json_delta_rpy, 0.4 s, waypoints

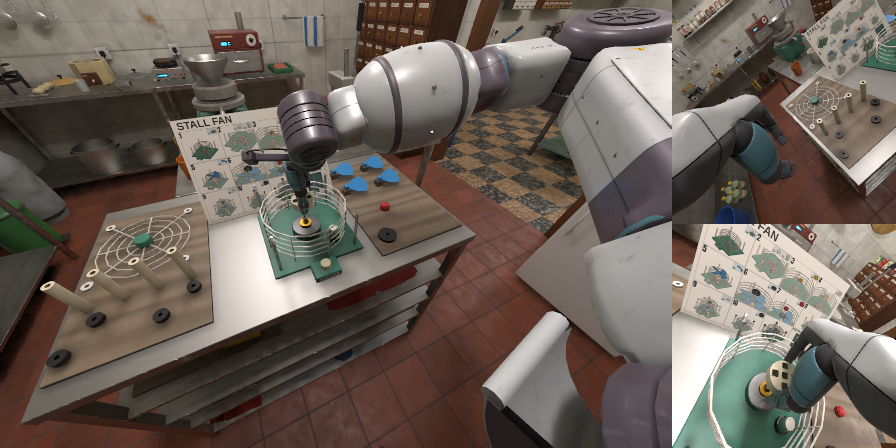R 662 -222 134, 1 0 -100, 93 -37 1, 33, tips 21 21 153, 21 94 154, 9 55 79. L 620 439 283, 1 -1 -100, -93 38 -1, 18, tips 21 -31 153, 23 -84 155, 9 -54 93. Base. Head -33 45. Camera 226 -44 496, 60 -39 -70, -54 -84 0

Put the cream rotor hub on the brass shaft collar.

{"right": {"position": {"x": -0.3, "y": -0.3, "z": -13.2}, "rotation": {"roll": 0.0, "pitch": 0.0, "yaw": -0.5}, "grip": 0.15, "thumb": {"thumb_x": 1.4, "thumb_y": 18.3, "thumb_z": -2.9}, "index": {"index_x": 2.3, "index_y": -17.7, "index_z": -2.9}, "middle": {"middle_x": 0.0, "middle_y": 0.0, "middle_z": -0.1}}, "left": {"position": {"x": -0.3, "y": -0.2, "z": 0.3}, "thumb": {"thumb_x": 0.1, "thumb_y": 0.4, "thumb_z": 0.1}, "index": {"index_x": -0.1, "index_y": -0.3, "index_z": 0.0}, "middle": {"middle_x": 0.0, "middle_y": 0.0, "middle_z": 0.1}}}
